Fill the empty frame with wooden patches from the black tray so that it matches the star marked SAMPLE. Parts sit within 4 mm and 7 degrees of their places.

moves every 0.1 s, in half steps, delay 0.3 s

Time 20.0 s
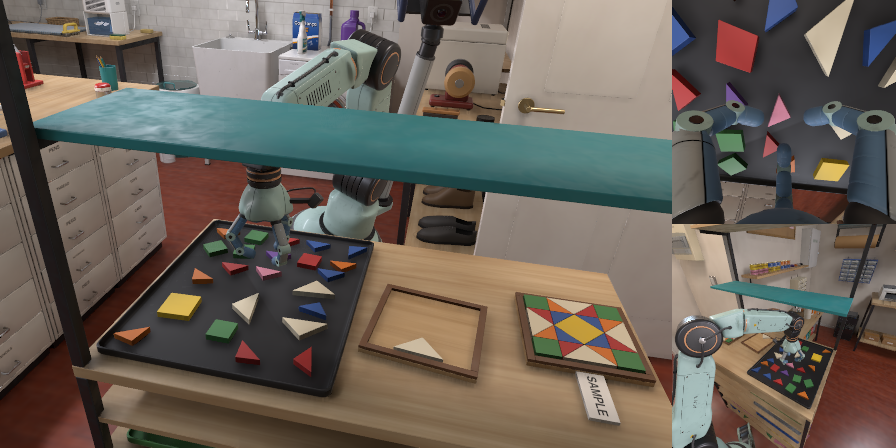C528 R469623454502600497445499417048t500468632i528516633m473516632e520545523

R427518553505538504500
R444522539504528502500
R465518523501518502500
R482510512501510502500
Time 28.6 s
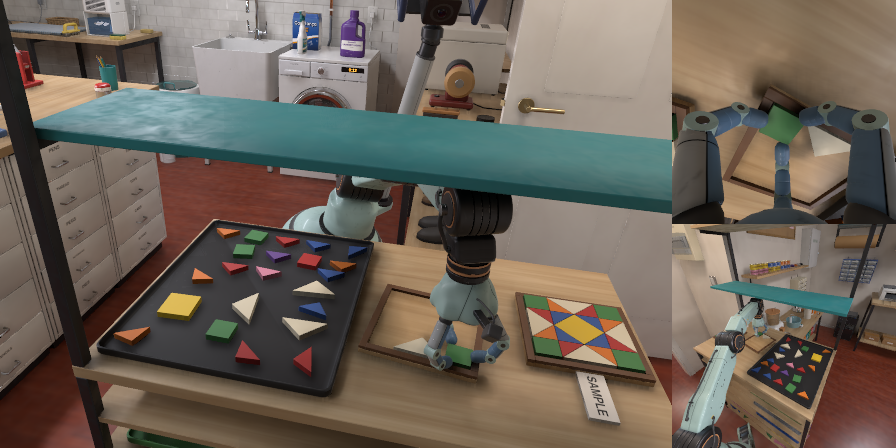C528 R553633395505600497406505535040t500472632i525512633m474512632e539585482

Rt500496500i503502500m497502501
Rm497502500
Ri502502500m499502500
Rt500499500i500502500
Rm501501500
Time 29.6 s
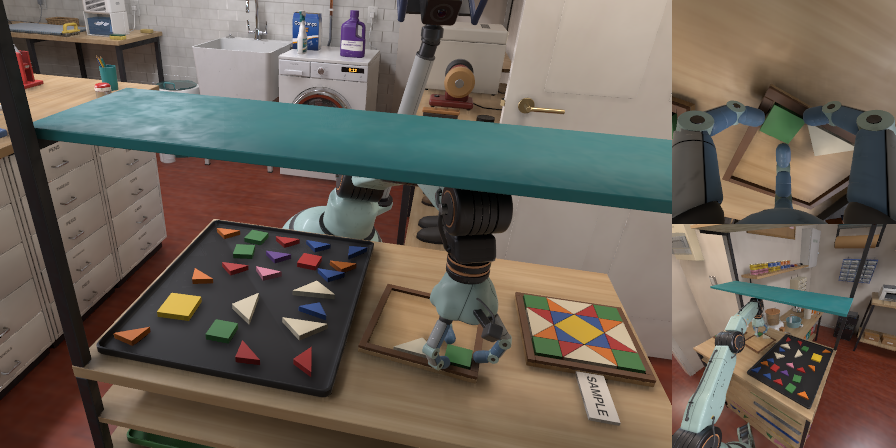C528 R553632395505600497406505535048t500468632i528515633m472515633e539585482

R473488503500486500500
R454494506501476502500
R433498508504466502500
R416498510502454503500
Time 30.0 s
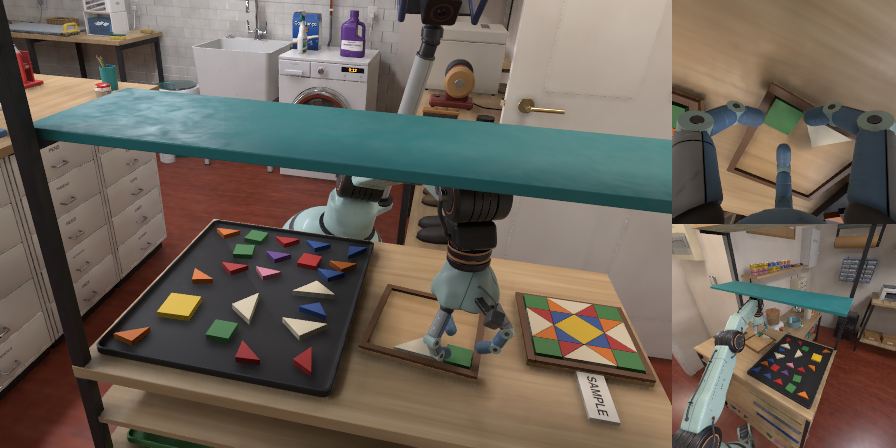C528 R551627395505600495406506532048t500468632i528516633m472516633e537583483

R395500511501444504500
R386500515499440503500
R380500514499438503500
R380502514498436504500
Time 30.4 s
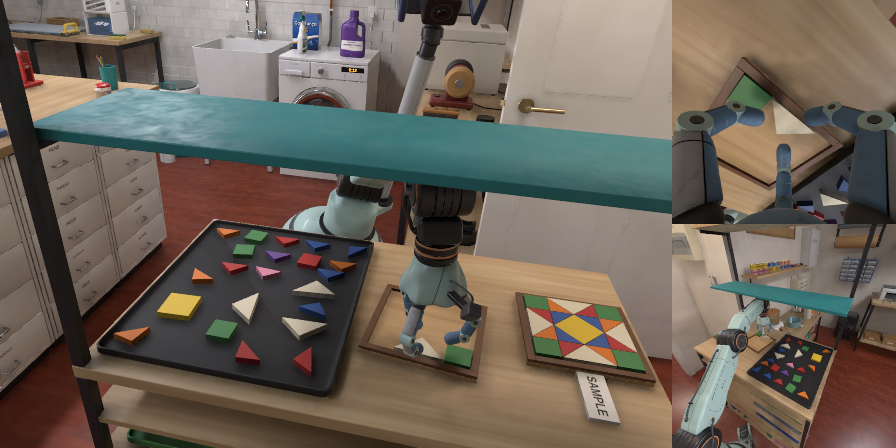C528 R536627397504600498400504504048t500468632i528516633m472516633e530578485

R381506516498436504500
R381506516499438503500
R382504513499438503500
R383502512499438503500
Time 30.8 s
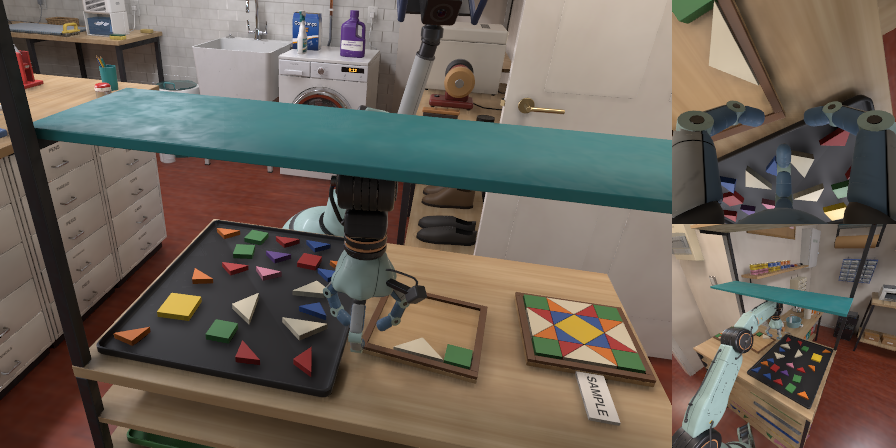C528 R510627401503600499409502458048t500468632i528516633m472516633e520574487

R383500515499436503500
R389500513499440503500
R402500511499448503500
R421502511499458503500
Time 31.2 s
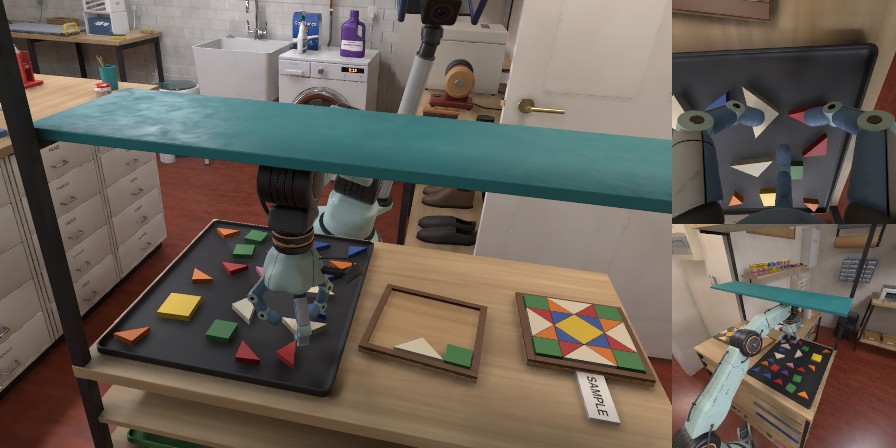C528 R484628405502600500439501421048t500468632i528516633m472516633e507577487

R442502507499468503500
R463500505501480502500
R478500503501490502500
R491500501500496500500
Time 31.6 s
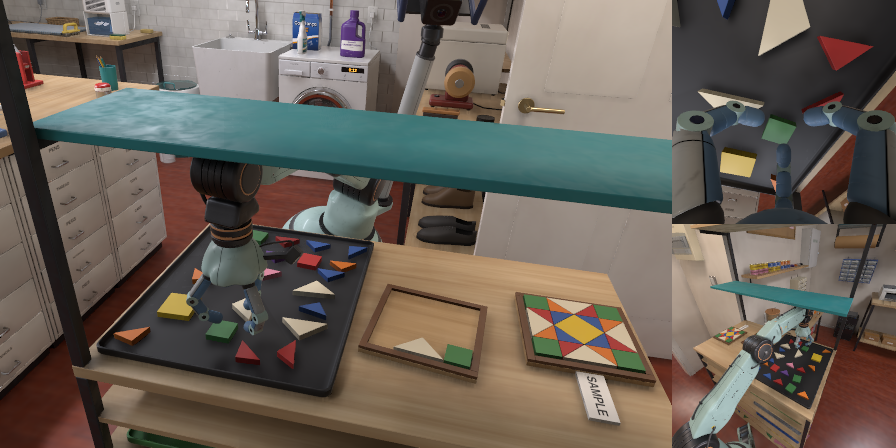C528 R464628407501600500471500404048t500468632i528516633m472516633e497583486

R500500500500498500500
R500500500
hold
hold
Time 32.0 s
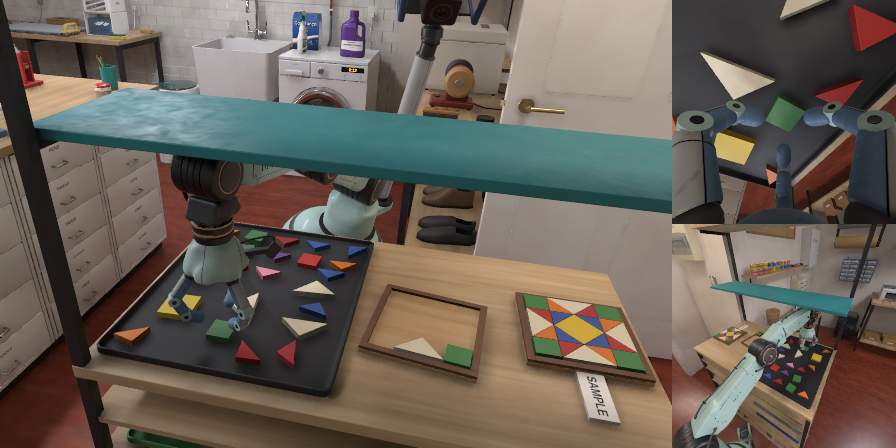C528 R460628408500600500478500402048t500468632i528516633m472516633e495585485

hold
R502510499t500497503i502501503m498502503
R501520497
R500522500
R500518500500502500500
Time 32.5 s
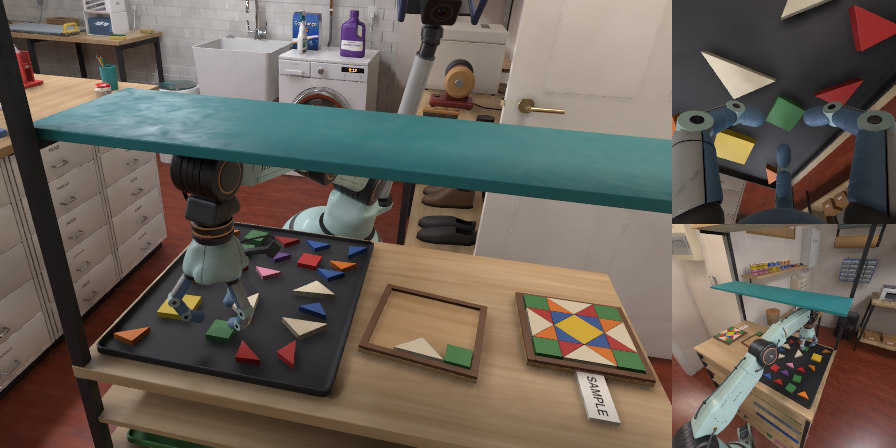C528 R460628408500600500478500402048t500468633i528516633m472516633e495585485

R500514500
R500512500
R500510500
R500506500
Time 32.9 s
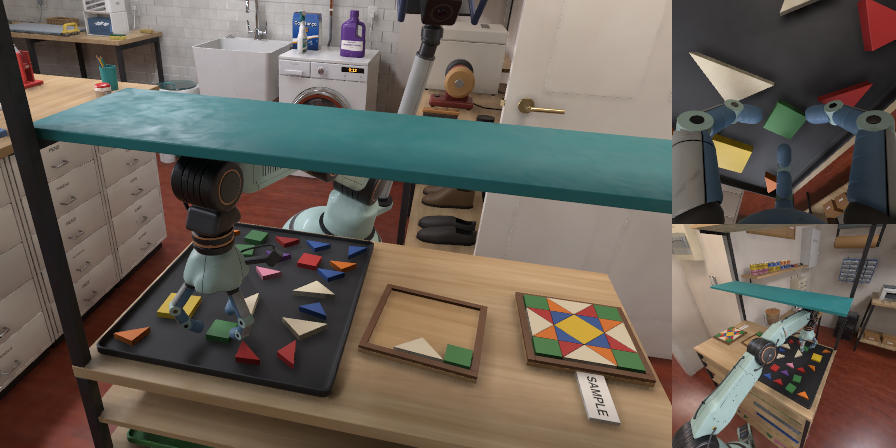C528 R460632408500600500477500403053t500466635i530517636m470518635e496583486

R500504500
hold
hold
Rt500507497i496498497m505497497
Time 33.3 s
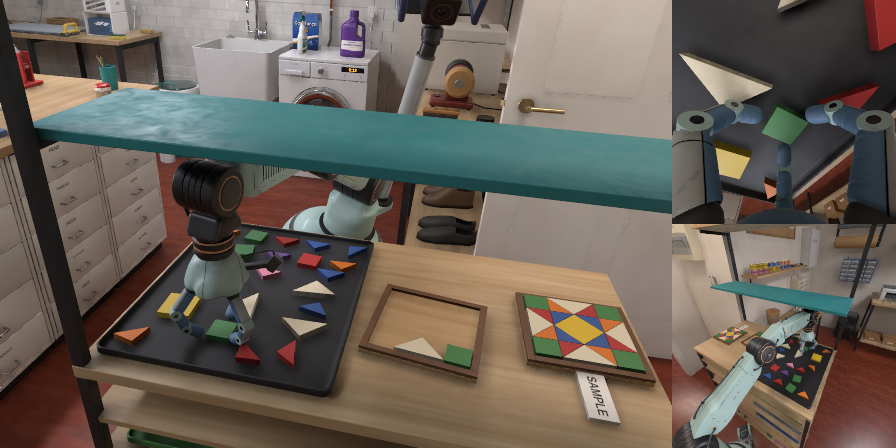C528 R460634408500600500477500403053t500466635i530517636m470518636e497583486

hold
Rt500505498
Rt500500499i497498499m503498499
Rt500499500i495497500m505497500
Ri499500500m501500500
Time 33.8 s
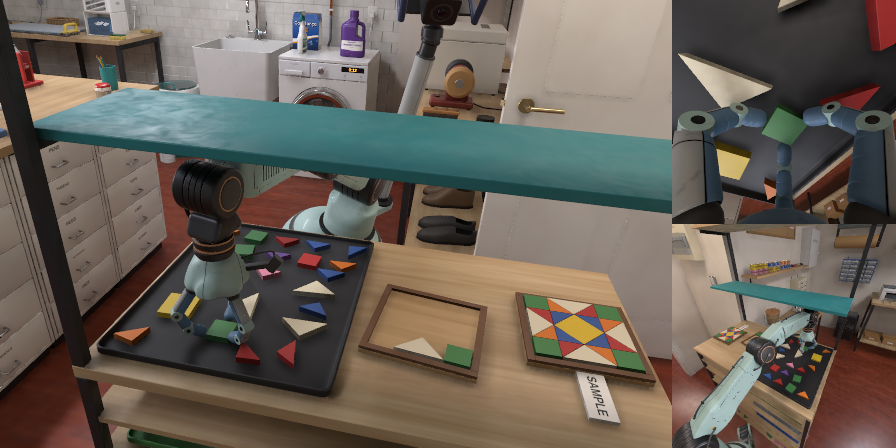C528 R460634408500600500477500403043t500472633i527515633m474515633e497583486

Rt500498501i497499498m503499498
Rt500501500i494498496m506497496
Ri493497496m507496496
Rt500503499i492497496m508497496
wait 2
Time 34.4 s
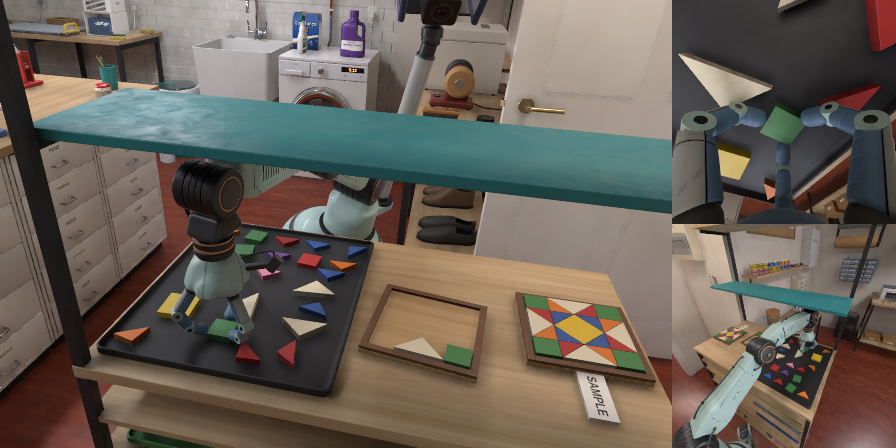C528 R460634408500600500477500403042t500471633i526513632m474512632e497583486

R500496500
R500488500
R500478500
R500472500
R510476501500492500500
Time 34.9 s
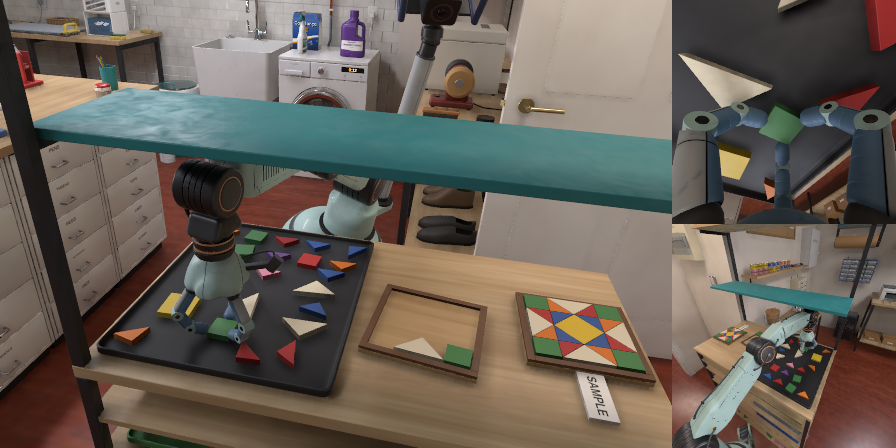C528 R460634408500600500477500403041t500472633i526513632m475512632e496583486

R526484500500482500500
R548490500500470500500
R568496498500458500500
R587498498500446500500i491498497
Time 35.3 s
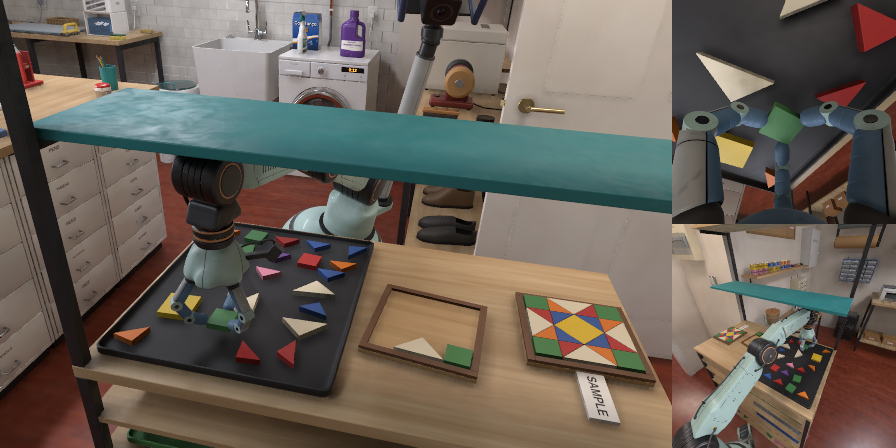C528 R461629408500600500481500402041t500472633i526513632m475512632e497583486

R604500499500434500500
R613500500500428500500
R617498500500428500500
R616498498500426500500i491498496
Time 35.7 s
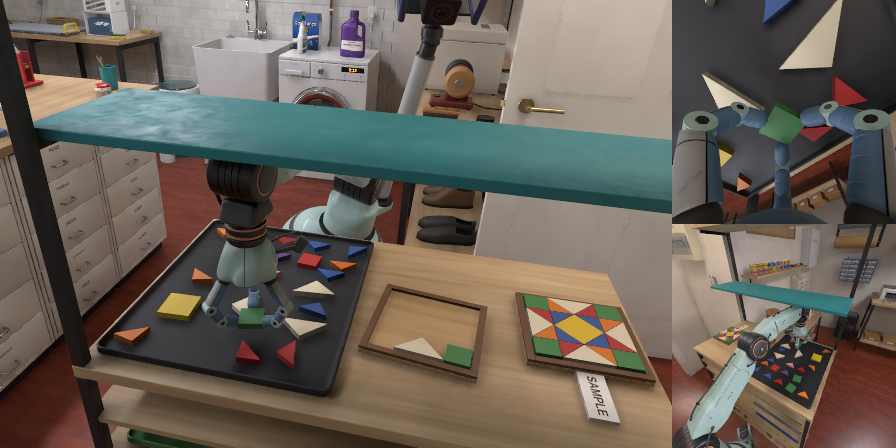C528 R478628407500600500516500401041t500472633i526513632m474512632e509573489

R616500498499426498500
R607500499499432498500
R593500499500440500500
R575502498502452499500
